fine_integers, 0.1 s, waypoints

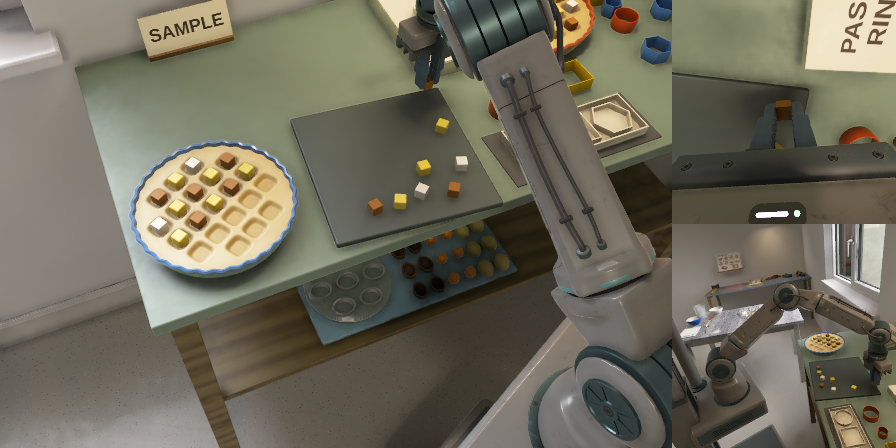R 581 -328 53, 1 0 -100, -30 -95 0, 16. Camera 107 407 829, 40 -43 -81, -73 -68 1
58107,-32838,5323,-31025,4824,-79,1601

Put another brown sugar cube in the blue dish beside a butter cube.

58735,-20135,9001,-31278,2870,-29,1520
